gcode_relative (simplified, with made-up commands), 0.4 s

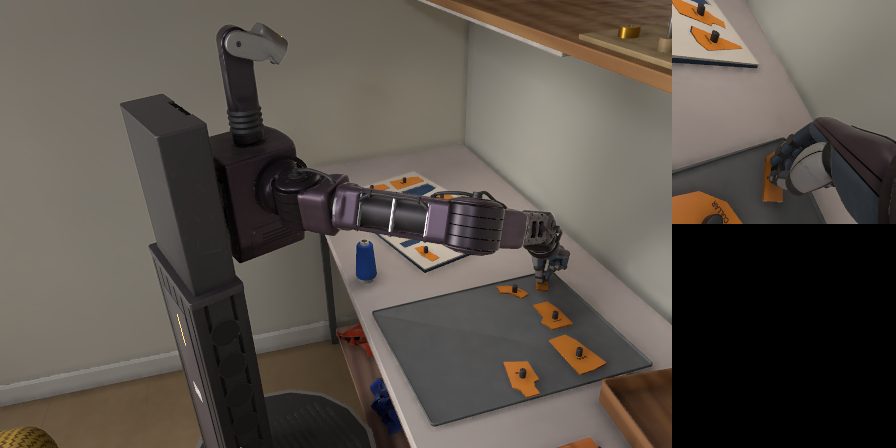R 554 -329 22, 0 0 -100, 96 27 0, 4, tips 12 30 104, 21 46 106, 5 48 105, -8 34 54, -18 33 49. Base. Camera -346 -1002 782, 43 76 -49, 84 -53 -8

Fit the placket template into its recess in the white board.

G91 G1 X-1.6 Y4.5 Z29.6 A0.1 B0.0 C-0.5 S0.0
M100 (thumb) -0.9 -1.5 0.4
M100 (ring) -0.2 0.2 -1.2
M100 (little) 0.8 0.1 -1.3
